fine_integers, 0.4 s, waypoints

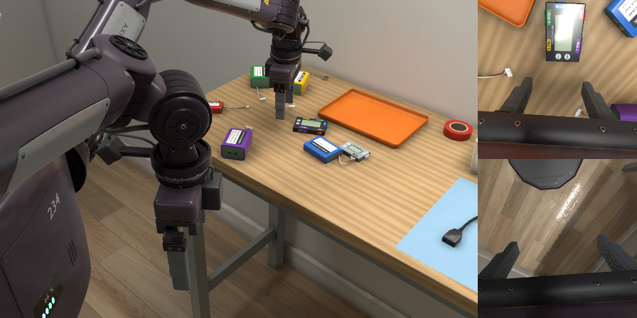R 302 53 179, 0 0 -100, 0 100 0, 110. L 409 645 49, 1 -1 -100, -22 -97 0, 68. Camera 424 -413 668, -10 80 -59, 99 11 -2
30174,5273,17906,7,-31412,43,11000,40921,64507,4873,31177,-3508,130,6825

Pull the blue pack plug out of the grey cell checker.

30354,5220,17851,8,-31409,23,11000,45909,62932,4696,31244,-2730,27,6825
